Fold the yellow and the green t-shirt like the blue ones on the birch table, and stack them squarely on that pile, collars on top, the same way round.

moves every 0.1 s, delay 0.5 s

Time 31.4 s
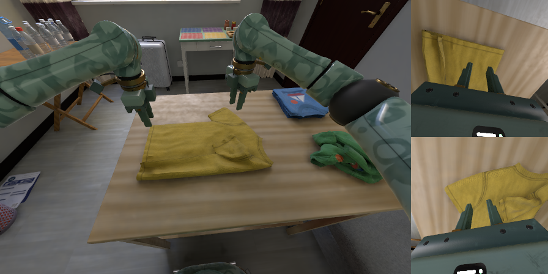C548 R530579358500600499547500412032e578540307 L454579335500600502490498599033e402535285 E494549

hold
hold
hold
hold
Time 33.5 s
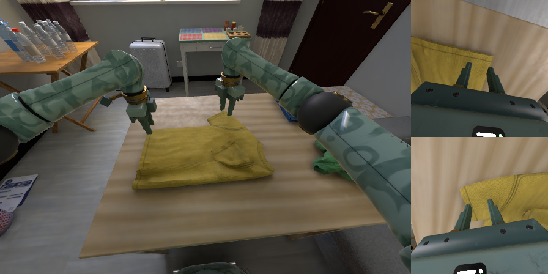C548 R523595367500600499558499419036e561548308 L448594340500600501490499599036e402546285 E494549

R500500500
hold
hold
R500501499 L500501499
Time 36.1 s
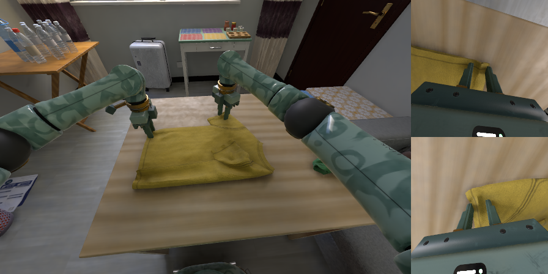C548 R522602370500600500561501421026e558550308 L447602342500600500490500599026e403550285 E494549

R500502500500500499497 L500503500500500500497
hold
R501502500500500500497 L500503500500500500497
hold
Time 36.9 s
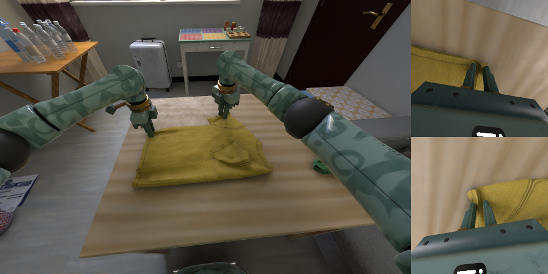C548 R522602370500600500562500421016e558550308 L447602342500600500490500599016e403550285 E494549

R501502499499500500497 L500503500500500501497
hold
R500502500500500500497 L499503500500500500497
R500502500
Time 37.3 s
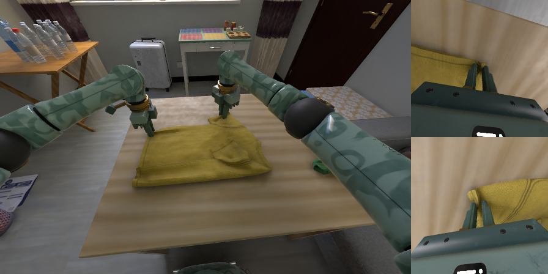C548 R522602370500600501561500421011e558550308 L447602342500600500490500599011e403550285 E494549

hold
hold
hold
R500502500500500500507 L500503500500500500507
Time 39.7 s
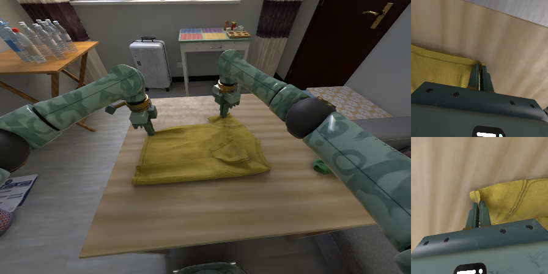C548 R522601369500600500560500420004e559550307 L447601342500600501490500599005e403550284 E494549

R502480484499509500500 L500491496503500500500
R503480483500510501500 L500491496504500501500
R504481480504511501500 L500491494506500501500
R504481477508512502500 L500492493508500501500
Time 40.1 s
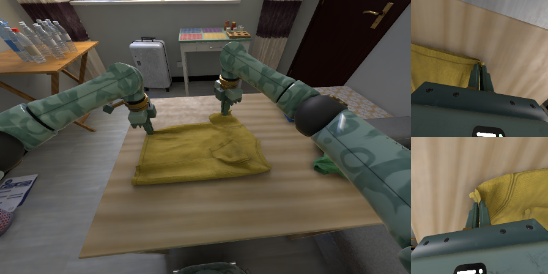C548 R522594366500600501552501415004e564548308 L446599341500600504490496599005e401549284 E494549

R504480473510512502500 L500492491509500501500
R504482470510512503500 L501492489509500501500
R504486468510512503500 L501494488509500501500
R504491469511512503500 L501496488509500501500
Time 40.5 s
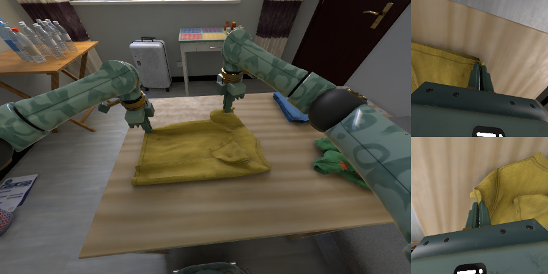C548 R524585359500600501539501408004e574544307 L447595340499599510490489599005e397547281 E494549

R504498470512513502500 L501498489510500501500
R503503471513513501500 L501499489511500501500
R503508471514512501500 L501501489511500501500
R503512472514512501500 L501502490511500501500
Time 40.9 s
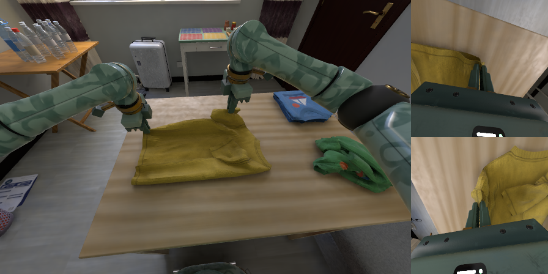C548 R525578348497599517522517404004e588541304 L447592336497597523490477597005e392547277 E494549

R503514474513512501500 L501503491511500501500
R503514477513511501500 L501504491511500501500
R502513478511511499500 L501503492511500501500
R502513480510510498500e483495507 L501503492510500501500
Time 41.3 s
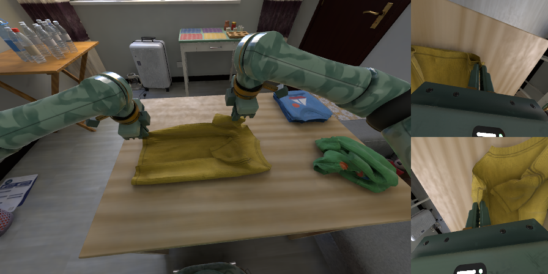C548 R526577337499594533506533406004e595539301 L447591332496593536490464593005e389548274 E494549

R501513482509510497500e479494509 L500504493509500501500
R501513483508509497500 L500505494509500501500
R501512485508508497500 L500504495508500501500
R501512487507508498500 L500504495508500501500
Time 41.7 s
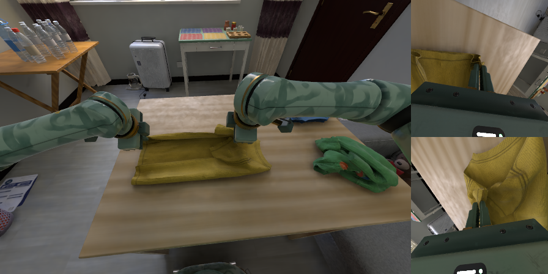C548 R528583325505585552489553416004e596538301 L447593328495585552491448585005e385553269 E494549

R500511489506507498500 L500503496507500501500
R500510490505506498500 L501503497506500501500
R501508492504505499500 L501503497504500501500
R501506494503504499500 L501502497504500500500
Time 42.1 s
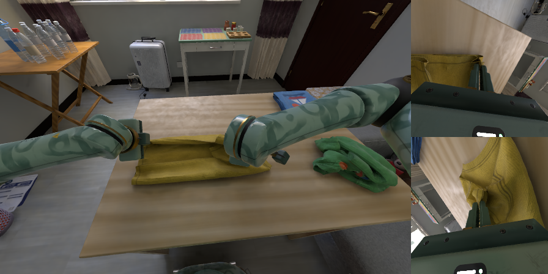C548 R528589318516577561481563425004e586535305 L448595325494578563492437577005e383556266 E494549

R500503496502502500500
R500501498
R501500499500500500500
hold
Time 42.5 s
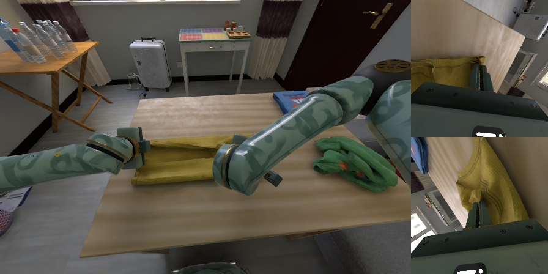C548 R528594313524571566476570433004e576531307 L448596324493571570493430571005e383559265 E494549

hold
hold
hold
hold
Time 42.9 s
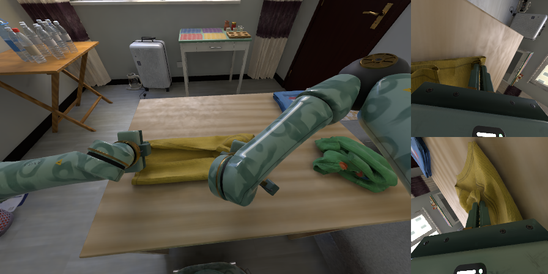C548 R528595312525570567475572435004e573530307 L448597323493570571492428569005e383560264 E494549

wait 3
L500499497
L500499494
L500500493
L501500493
hold
hold
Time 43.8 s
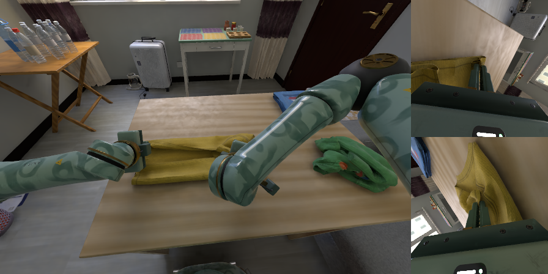C548 R528595312526570567475572435004e573530307 L448597323493570571492428569005e383560264 E494549

hold
R500500499500500500528 L500500499500500500527
hold
hold
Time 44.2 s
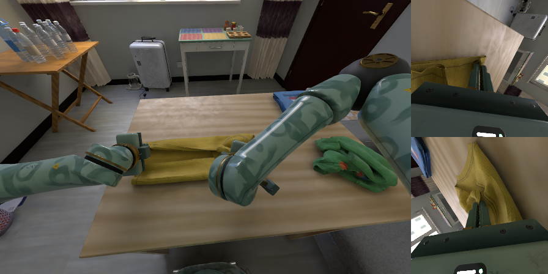C548 R528595312526570567475572435004e573530307 L448597321493570572493428569005e382560263 E494549

R500499500
R499499499 L500499499
R499499497499500500500 L500499497499500500500
R498499494498500501500 L500499494498500500500
R498499492498500501500 L501498492497500500500
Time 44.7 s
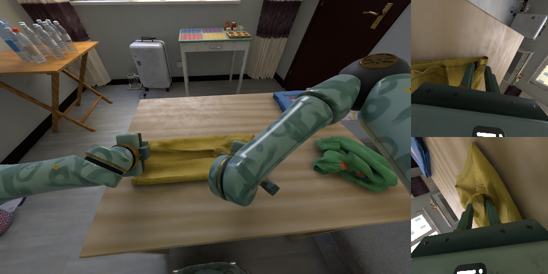C548 R528595312526570567475572435032e573530307 L448597321493570571492428569032e382561263 E494549

R498498491497500501500 L501498491497500500500
R499497491496500501500e502500500 L501497490496500500500
R500496491496500502500e504501499 L501496490495500500500
R501496491495501503500e508500499 L501495490494500499500
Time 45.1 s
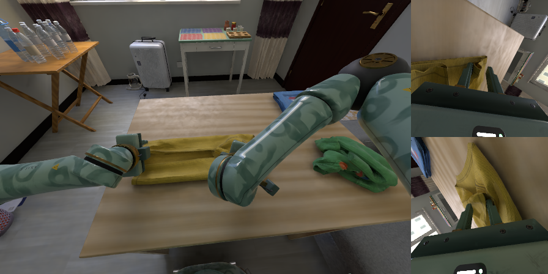C548 R528595312526570567475571435032e572530307 L448597320493570571492429570032e382560263 E494549

R502494491493503504500e514500498 L501494490492500499500
R504492492489506506500 L501493491487500499500
R507490493486508508500 L501490492484500498500
R511487494485510510500 L501487492483500498500
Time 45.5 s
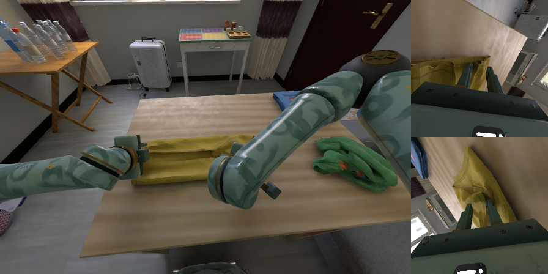C548 R527594308524573563474568431032e572529307 L448596317493573568493432573032e382559264 E494549

R515484494485510510500 L500485491483500498500
R518482495486509509500 L500482492483500499500
R520480496486509509500 L500480493483500499500
R522479497486509509500 L500479494483500498500
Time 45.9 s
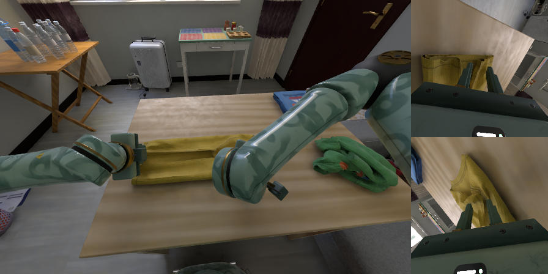C548 R528592305522581554467559426032e578529306 L449594313494581558492442581032e382555265 E494549

R524478498487508508500 L499479494484500498500
R523479499489508507500 L500480495486500499500
R522480500490507506500 L500481496488500499500
R520482500491506505500 L500482497489500499500
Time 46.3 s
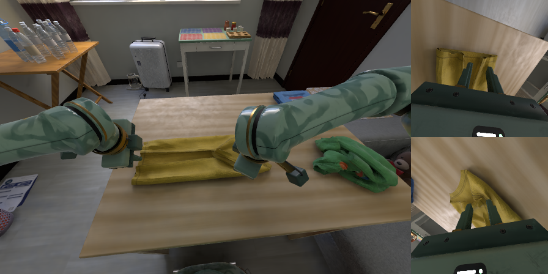C548 R534586303516593533450536421032e595529301 L449588310496593537491463592032e383546268 E494549

R518484501492505505500 L499484498491500499500
R515487501494504504500 L499487499493500499500
R510491500496503502500 L499492499495500500500
R504495500 L500496499498500500500
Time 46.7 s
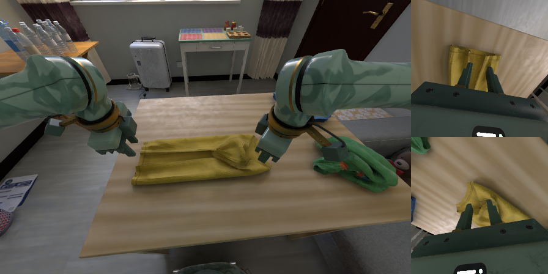C548 R543577302507599514437515424032e611527291 L449579308498599515490485598032e384537271 E494549

hold
hold
R500500499
hold
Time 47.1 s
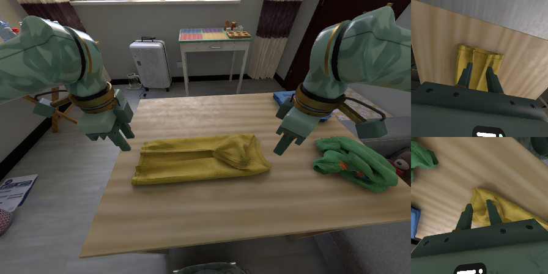C548 R551570303500600502431502428032e619526283 L448573307500600502490498599032e386531273 E494549

hold
L499500500
hold
hold
L500500499
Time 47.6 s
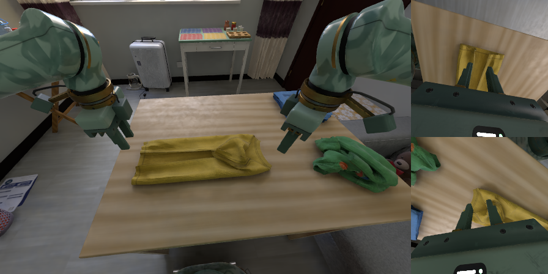C548 R552569303500600500430500428032e620526282 L448572307500600500490500600032e386530273 E494549

hold
R499499499500500500508 L500500499500500500508
R496499498500501500500 L500499501500502500500
R492500496500502500500 L500500502500504500500
R487500495500502500500 L500500503500507500500
R484500494500503500500 L499501503500508500500
R481500494500504500500e485498514 L499501504500510500500
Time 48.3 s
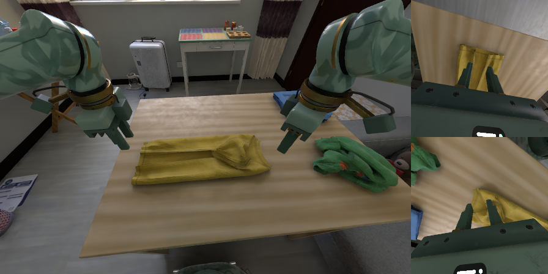C548 R552569303500600500430500428032e620526282 L448572307500600500490500599032e386531273 E494549

R479500493500505500500 L500501504500511500500
R477500493500505500500 L500502505500512500500
R475500493500505500500 L500502505500513500500
R472501492500506501500 L500503506500514500500
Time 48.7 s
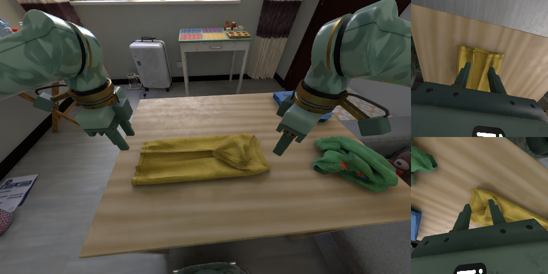C548 R548569301500600500428500430040e616524285 L448572308500600500497500600040e387532273 E494549

R469501493500507501500 L500504507501515500500e504512504
R468502493500507500500 L500505507501516500500e504514504
R466502493500507500500 L499505506500517500500
R465502493500507501500 L499506507500518501500
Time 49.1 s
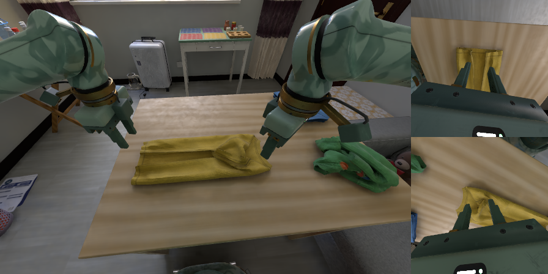C548 R540569299501600500424501435040e611523290 L448573310500600500511500599040e387533274 E494549

R464502493500508501500 L500507507500519501500
R463504494500508500500e461498513 L501507507500519500500
R462504494500508500500 L500507507500519500500
R461504494500508501500 L500508506501519500500
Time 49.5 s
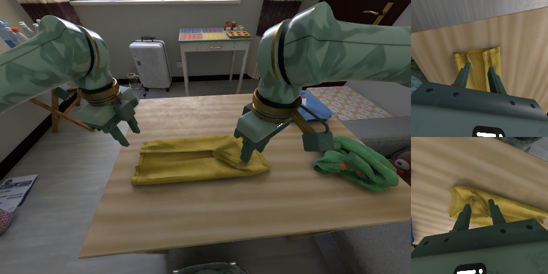C548 R526570296501600500418501443040e595518298 L448575313500600500535500594040e389538276 E494549

R461505495501508501500 L500508506501519500500
R461505495500508501500 L500509506500519500500
R462506495500508501500 L500509506500518500500e504509502
R462508497500507501500 L501509506500516500500
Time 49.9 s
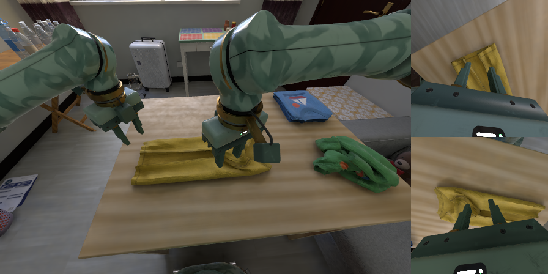C548 R513571294501600500412501452040e583516302 L448577316500600499556501583040e391542277 E494549

R463510498500507501500e463507500 L501509505501515500500
R464513500500507501500e464511499 L501511505501514500500
R465516501501506500500e466513498 L501512505500513500500
R466518502501506500500 L501512504500512500500
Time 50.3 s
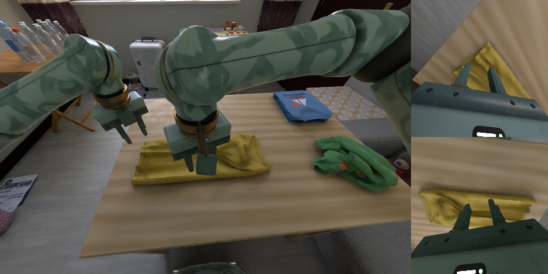C548 R496574292501600500407501462040e566515305 L448581319500600500577500564040e393548278 E494549

R468519503500506501500 L501512503500511500500
R470519503500506501500 L501511504501511500500e503509500
R472518504500505501500 L501510504501511500500e501505500
R474517504501504501500 L501510502500509500500
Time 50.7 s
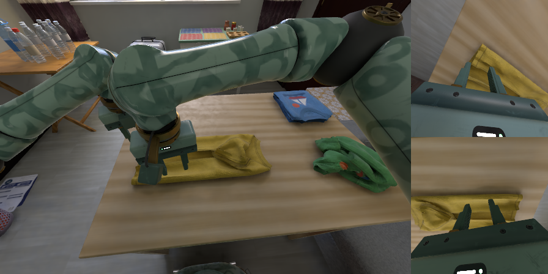C548 R481578291500600499404500472040e551517305 L448586321500600500589500545040e394552278 E494549

R477516504501504501500 L501509502500508500500
R480514503500504501500 L501508502500507500500
R483513503500503501500 L501507502500507500500
R485511503500502500500 L500506501500506500500
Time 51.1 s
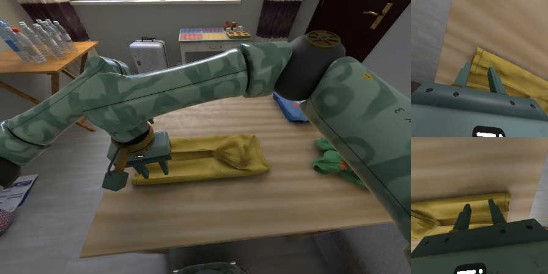C548 R466587292501600500402501482040e534524302 L448591323500600500596500527040e396558278 E494549

R488508503501502500500 L500505500501504500500
R493504501 L500502500501502500500
hold
L501499500
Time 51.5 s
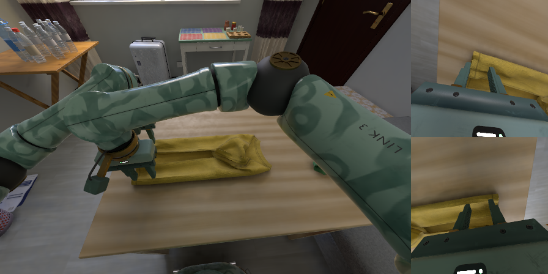C548 R456593294500600500401500488040e526529299 L449595325500600500599500516040e398561278 E494549

hold
hold
hold
hold
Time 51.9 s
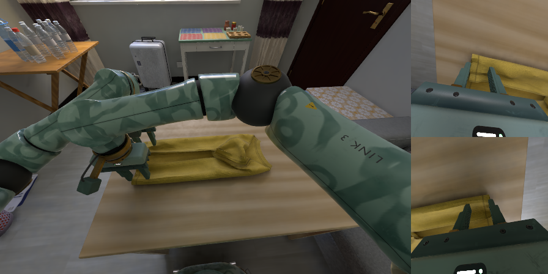C548 R452597294501600500401501490040e523531298 L449597325500600500599500511040e398563278 E494549

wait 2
R501501500 L501501499
R501503500 L501503499
R501506500 L502505500
R500507500 L502506500
R500508500 L502508500
R501507500 L502508499
R501506500 L501506499
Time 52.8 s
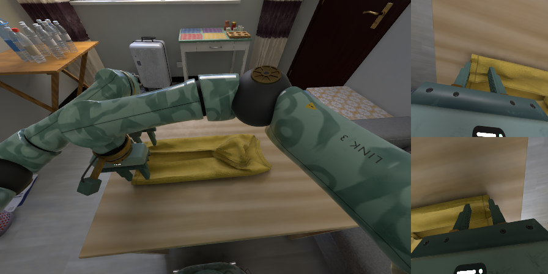C548 R452597295500600500401500490040e523531298 L449597325500600500599500511040e398563278 E494549

R501505500 L501504499
L501504499
hold
hold
